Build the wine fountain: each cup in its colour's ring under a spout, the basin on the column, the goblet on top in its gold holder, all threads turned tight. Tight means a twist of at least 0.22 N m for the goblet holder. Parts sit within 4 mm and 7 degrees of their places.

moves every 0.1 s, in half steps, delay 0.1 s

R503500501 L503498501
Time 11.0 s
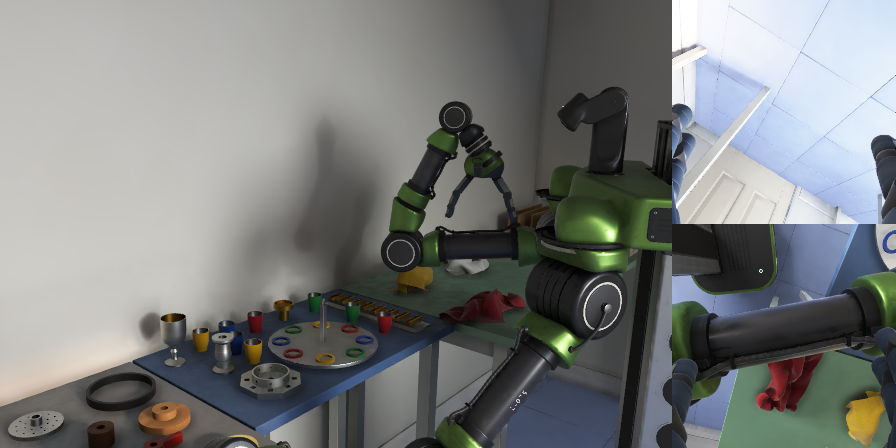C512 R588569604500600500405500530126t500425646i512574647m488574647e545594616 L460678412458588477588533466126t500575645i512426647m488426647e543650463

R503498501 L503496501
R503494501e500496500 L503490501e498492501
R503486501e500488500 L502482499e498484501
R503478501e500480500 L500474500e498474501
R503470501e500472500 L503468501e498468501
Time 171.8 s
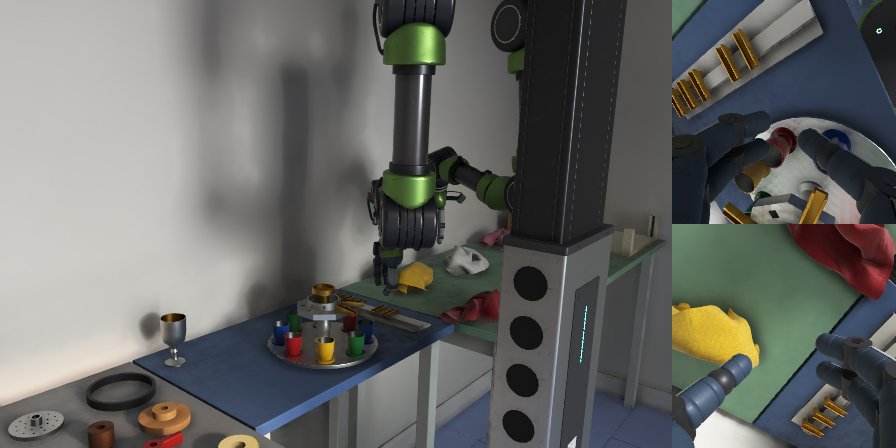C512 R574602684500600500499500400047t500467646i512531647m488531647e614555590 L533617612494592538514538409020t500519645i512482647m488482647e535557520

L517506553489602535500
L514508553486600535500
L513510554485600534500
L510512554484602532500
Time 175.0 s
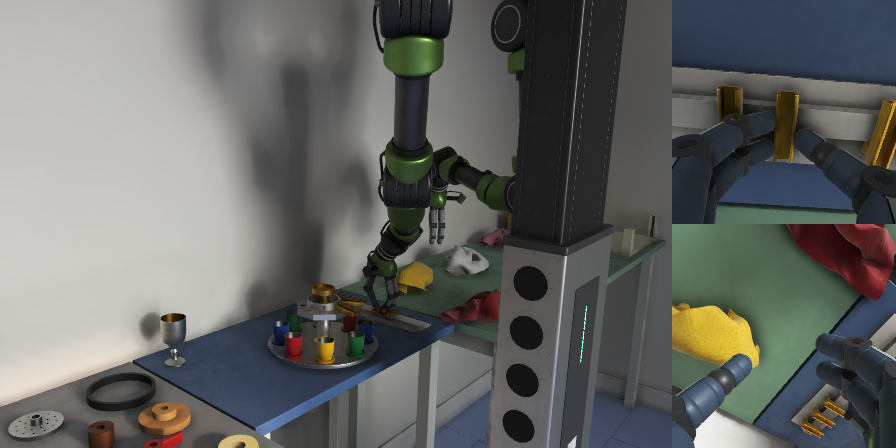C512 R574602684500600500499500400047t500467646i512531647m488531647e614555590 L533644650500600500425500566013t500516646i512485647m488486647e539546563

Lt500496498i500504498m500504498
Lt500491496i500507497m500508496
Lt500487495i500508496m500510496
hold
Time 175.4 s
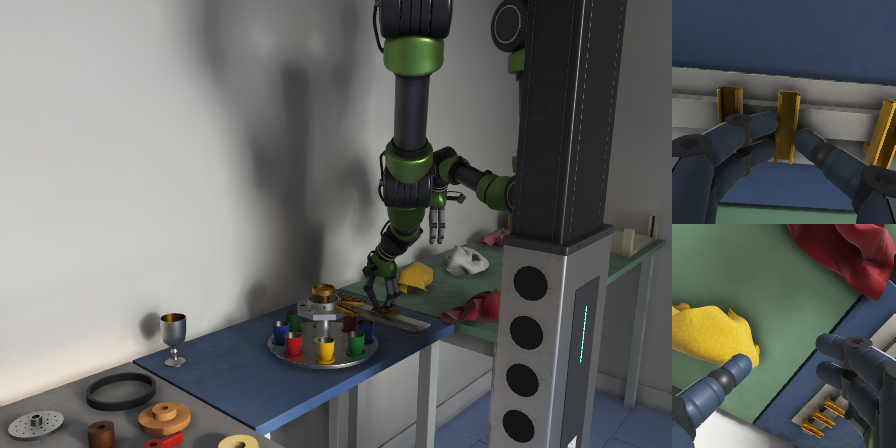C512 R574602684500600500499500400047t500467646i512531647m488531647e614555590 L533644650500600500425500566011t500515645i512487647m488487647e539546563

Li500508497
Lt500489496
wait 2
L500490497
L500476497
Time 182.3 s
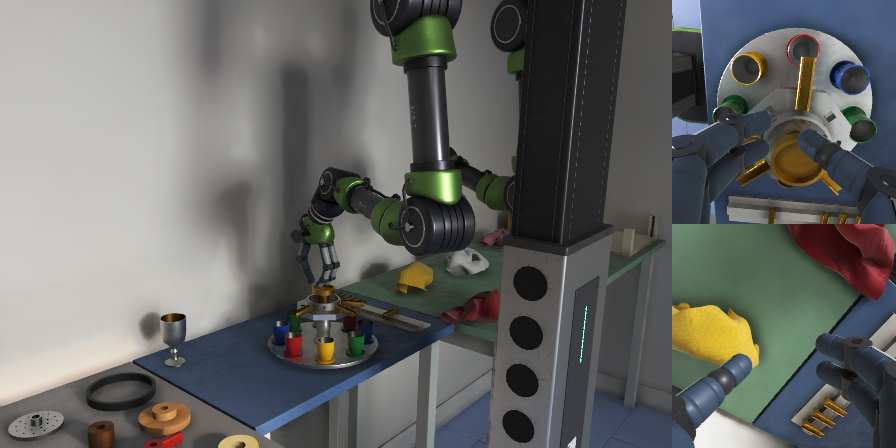C512 R574602683500600500499500400047t500467646i512531647m488531647e614555590 L494604588501600498425502566019t500519645i512482647m488482647e545554501

L625448558
L627470578
L627488595501500499500
L619508607
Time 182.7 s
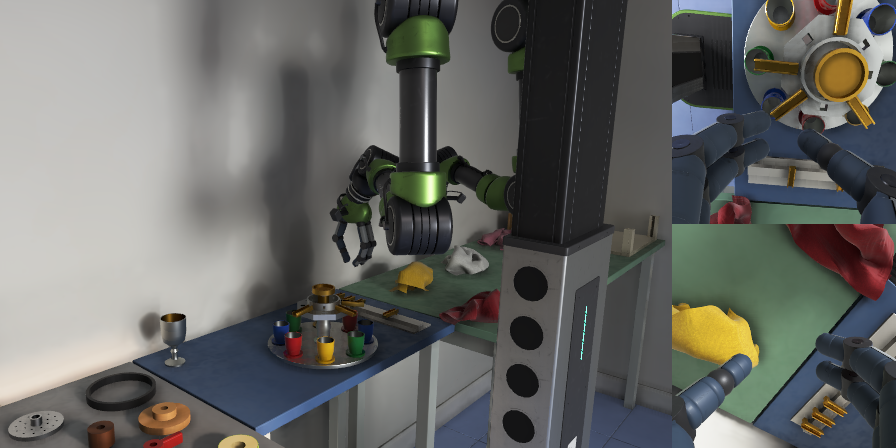C512 R574602683500600500499500400047t500467646i512531647m488531647e614555590 L515595598500600498424501566020t500519645i512482647m488482647e537555502

L611526616501500499500
L595544620
L579558618
L558572607503500500500
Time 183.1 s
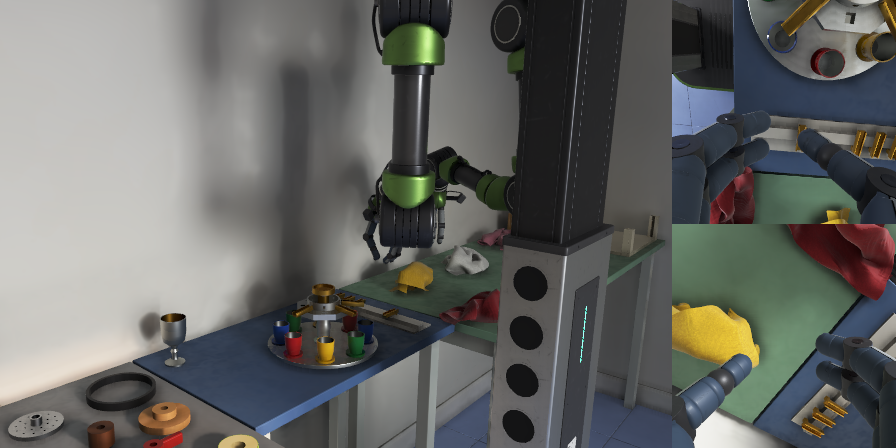C512 R574602684500600500499500400047t500467646i512531647m488531647e614555590 L531599616500600498424501565020t500519645i512482647m488482647e535557521

L542584596
L526594580
L517598567
L509602550
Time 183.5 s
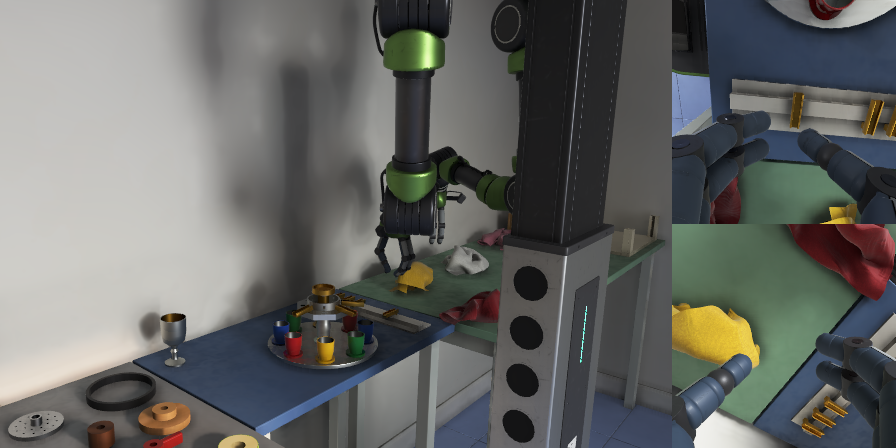C512 R574602684500600500499500400047t500467646i512531647m488531647e614555590 L540615636499600499424500565020t500519645i512482647m488482647e538555538

L503600535
L498590521
L497574511
L498554504
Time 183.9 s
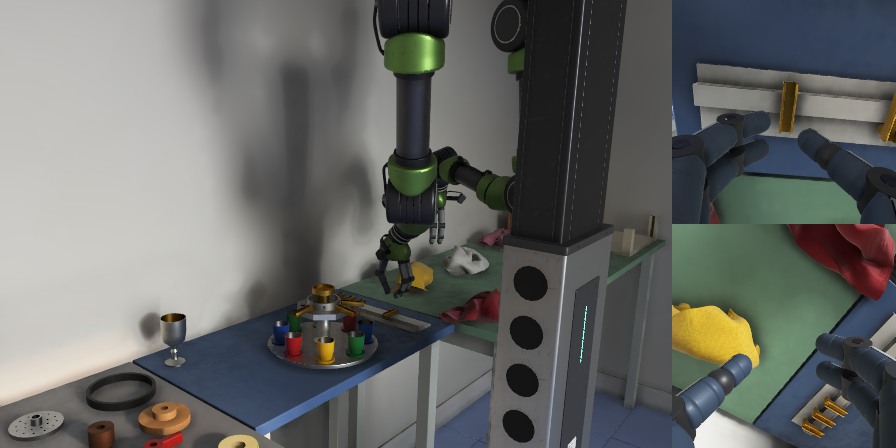C512 R574602684500600500499500400047t500467646i512531647m488531647e614555590 L541632642500600499424500565020t500519645i512482647m488482647e540552549

L500538500
L501522499
hold
hold
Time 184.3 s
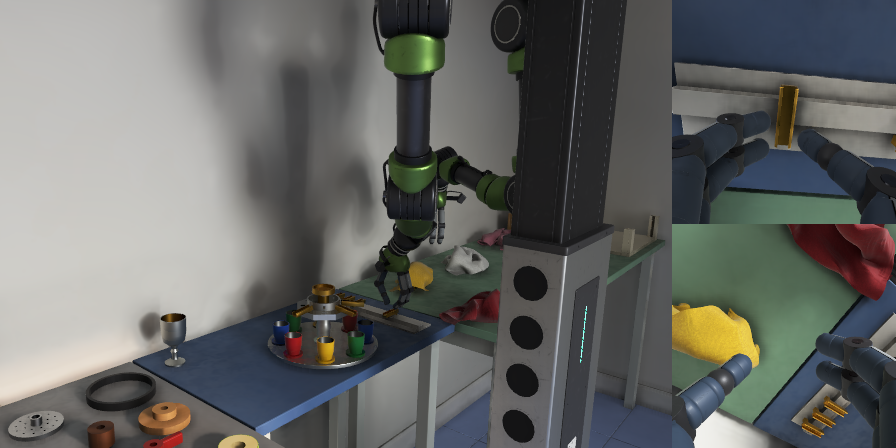C512 R574602684500600500499500400047t500467646i512531647m488531647e614555590 L541639643500600499424500565020t500519645i512482647m488482647e541551553

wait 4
L499498496
hold
hold
hold
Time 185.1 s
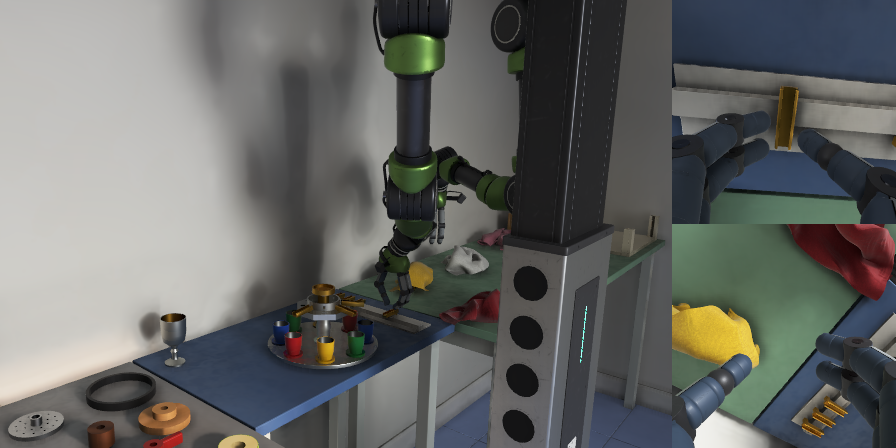C512 R574602684500600500499500400047t500467646i512531647m488531647e614555590 L541639643500600500424500565020t500519645i512482647m488482647e540551553

L499512499501504499500
L500524500501506499500
L500528500
L500524500
L500516497
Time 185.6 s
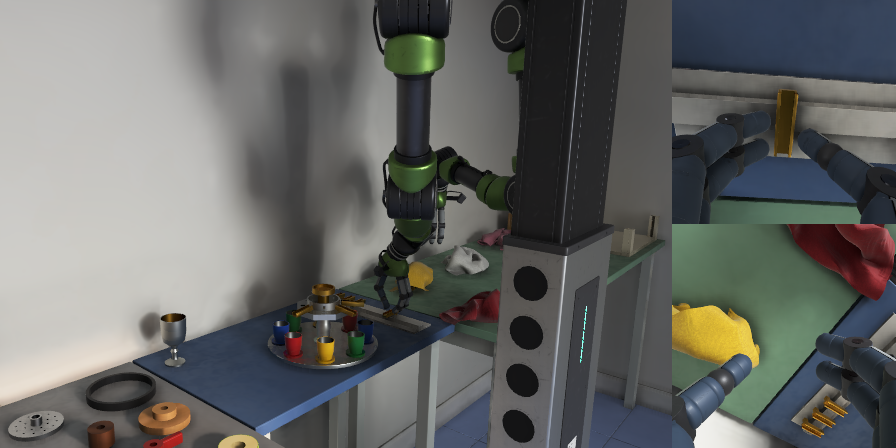C512 R574602684500600500499500400047t500467646i512531647m488531647e614555590 L541642643500600500426500567020t500519645i512482647m488482647e541550554

L500508497
hold
Lt500497500i500504500m500505499
Lt500496500
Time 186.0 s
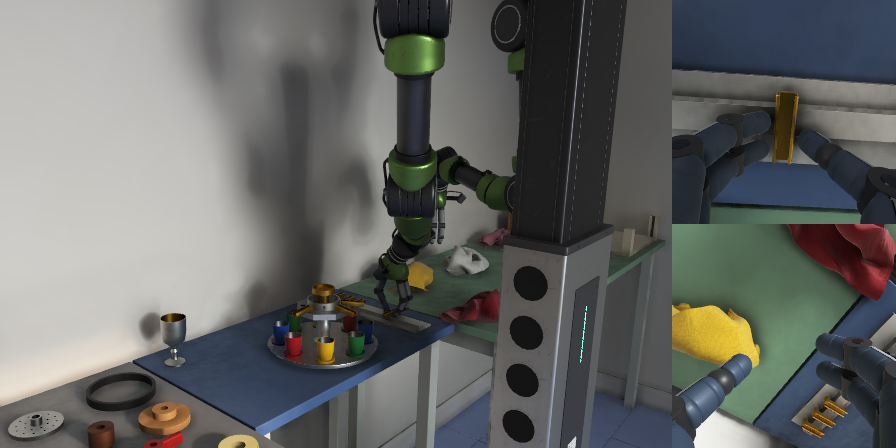C512 R574602684500600500499500400047t500467646i512531647m488531647e614555590 L541644643500600500426500567020t500519645i512482646m488482647e541550555

Li500505500m500505500
Lt500496500i500505500m500504500
Lt500501500i500505500m500504500
Lt500499499i500501499m500502499
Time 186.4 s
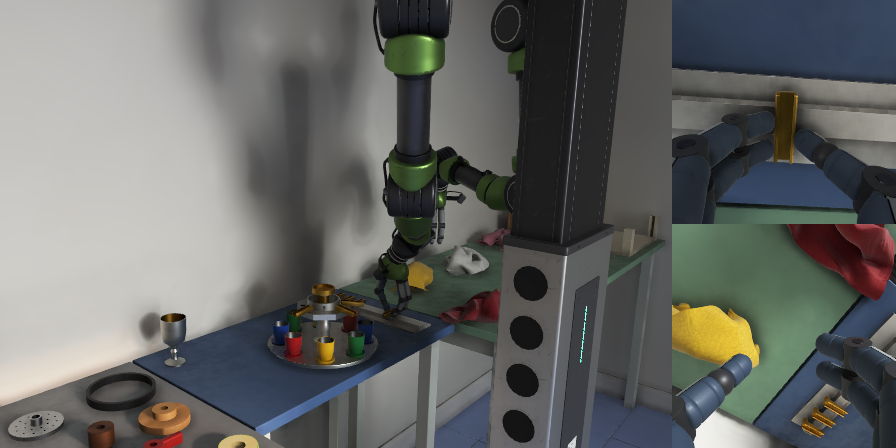C512 R574602684500600500499500400047t500467646i512531647m488531647e614555590 L541644643500600500426500567013t500516645i512486647m488487647e541550555

Lt500494498i500504498m500504498
Lt500489496i500506497m500507497
Lt500488495i500507497
Lt500489496m500508497
Li500508498
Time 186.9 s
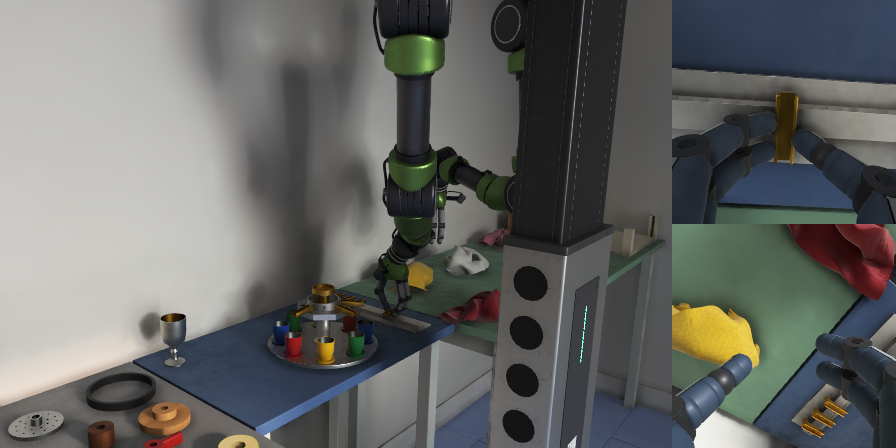C512 R574602684500600500499500400047t500467646i512531647m488531647e614555590 L541644643500600500426500567010t500515644i512487646m488488646e541550555

hold
hold
L500486497
L499470496
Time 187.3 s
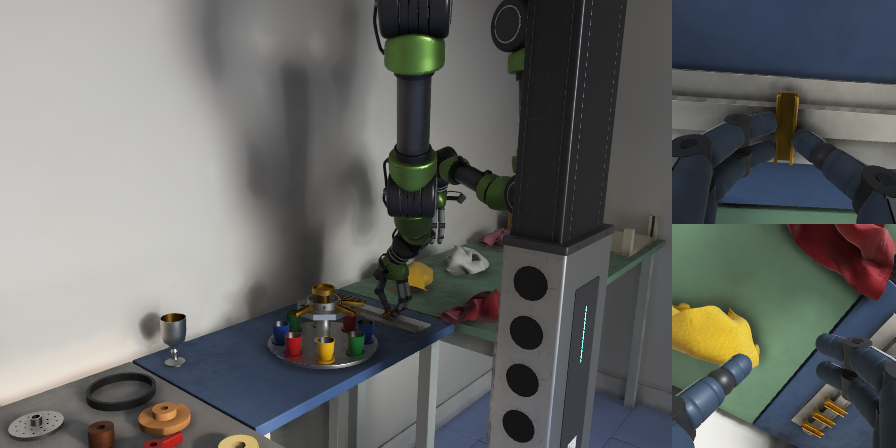C512 R574602684500600500499500400047t500467646i512531647m488531647e614555590 L541644643500600500426500567010t500515644i512487646m488488646e541550555

L500440492500498500500
L503418483500494500500
L505404465500490500500
L504402446500486500500
